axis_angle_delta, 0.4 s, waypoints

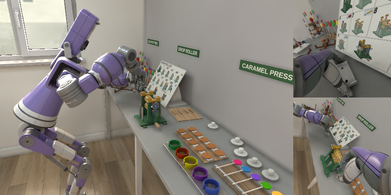R 417 -353 254, 0 0 -100, 77 64 0, 28, tips 15 25 124, 24 69 125, 6 68 125, -10 40 66. L 627 166 17, 28 -13 -95, -46 -89 -1, 96, tips 15 9 124, 24 -102 125, 7 -102 125, -10 -41 66. Base. Camera 112 -1348 592, 32 88 -35, 94 -34 1

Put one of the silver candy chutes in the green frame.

right position: 0.0 0.0 0.0; gripper: 2.8; thumb: 0.0 -0.1 0.1; index: 0.0 0.0 0.0; middle: 0.0 0.0 0.0; ring: 0.0 0.1 0.0
left position: 0.0 0.0 0.0; rotation: -0.67 0.68 0.32 0.1; gripper: 7.8; thumb: 0.0 -1.1 0.0; index: 0.0 0.9 0.0; middle: 0.0 0.8 0.0; ring: 0.0 0.0 0.0
base: 0.0 0.0 0.0
